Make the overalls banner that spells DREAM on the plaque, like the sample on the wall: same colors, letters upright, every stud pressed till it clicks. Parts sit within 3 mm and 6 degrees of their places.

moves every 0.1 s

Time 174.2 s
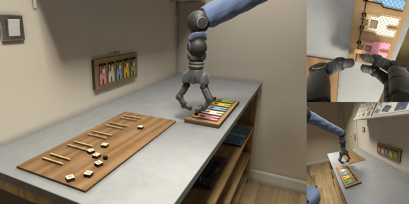C516 R541593529499600500594501465015t500480659i515518660m485518660e637455538

R457498450500488499500e446497490
R458498451500487500500e447500488
R458498450500487500500e450501487
R458498450500487501500e448502484
R457499449500486500500e448503482
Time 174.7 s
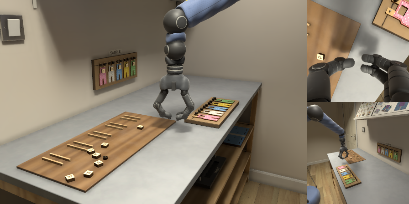C516 R520593505500600500599500485015t500480659i515518660m485518660e608454531

R456497450500486500500e446502478
R458500450500487500500e448503476
R457498451500487501500
R458498451500486501500
R458499451500486500500
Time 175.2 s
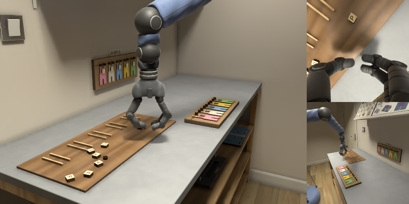C516 R494593476500600501599500514015t500480659i515518660m485518660e579454517

R457498450500487500500e450503465
R456498450500487501500e453502464
R459499452500487501500e457502463
R462501455500488501500
R468505461500490501500
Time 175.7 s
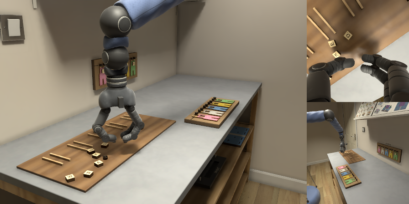C516 R473594453500600500594500535015t500480659i515518660m485518660e554455497

R476509471500493501500
R487514483500496500500
R496513494500498500500
R500507499
hold
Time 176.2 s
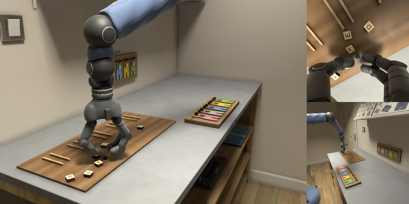C516 R464600443501600500590499544015t500480659i515518660m485518660e546460489

hold
hold
R499503497500503501500
R499507497500505501500
R500508498500504500500
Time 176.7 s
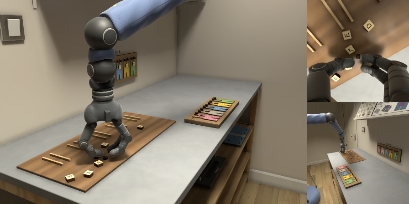C516 R464602442500600500591500541015t500480659i515518660m485518660e546461490

R500505498
R501503499
R501501499t500504500i500496500m500496500
R500500499t500505500i500495500m500495500
R500500498m500495500
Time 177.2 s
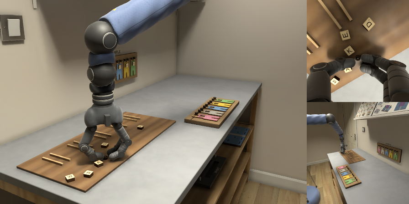C516 R464604442500600500592500540010t500483659i515516660m485515660e546463489

Rt500504500i500495500m500495500
Rt500499500i500500501m500495500
Rm500495500
Rt500500499i500499499m500500499
Rt500503499i500497499m500500499
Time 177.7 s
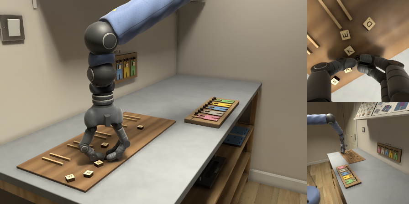C516 R464604442500600500592500540005t500484659i515514660m485509660e546463489

Rt500505498i500496498m500499499
Rt500504498
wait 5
R501500499
hold
hold
R500493499
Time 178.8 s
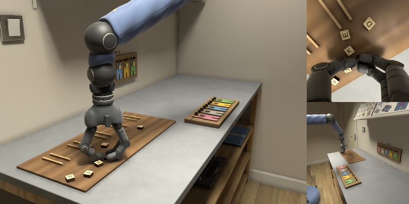C516 R464604442500600500592500540004t500485659i515514660m485508659e546463489

R502485501
R509476509500501500500
R519471519
R532479533500502500500e531483532
R542490545500504500500e539489537
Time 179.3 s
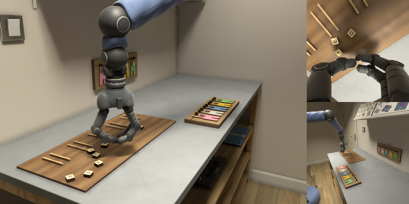C516 R472594450499600500593501538003t500485659i515514660m485508659e555455499

R546497550500505499500
R547500550500505499500
R545498550500505500500
R545499549500505499500e550497533
R547498550500505499500e551496530
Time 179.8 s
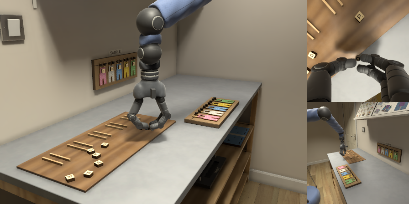C516 R499593481499600500596501528003t500485659i515514660m485508659e582452519

R545498548500505499500e549498526
R546499549500506499500e551498524
R545499549500505500500
R546498550500505499500
R547499550500505499500
